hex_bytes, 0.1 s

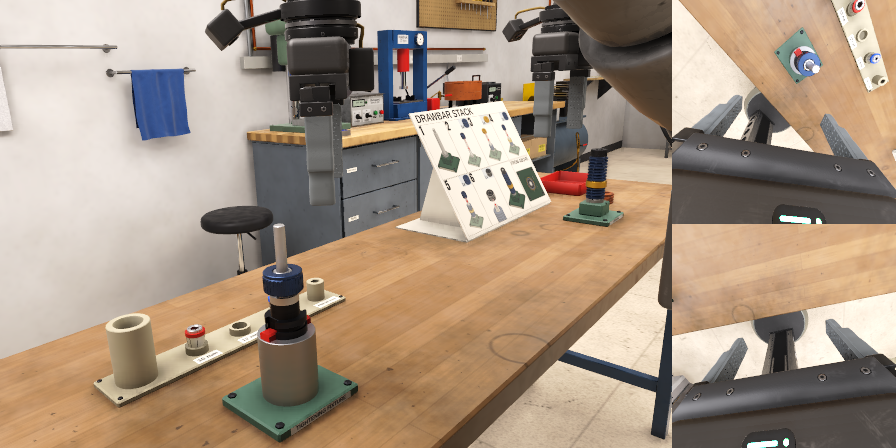R 313 81 769, 0 100 0, 67 0 74, 110. L -11 92 497, 0 100 1, 7 -1 100, 110. Base. Camera 1154, -1 27 96, 100 4 0

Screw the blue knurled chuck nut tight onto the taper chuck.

8008008008008008000007F1802803800800800000800800800
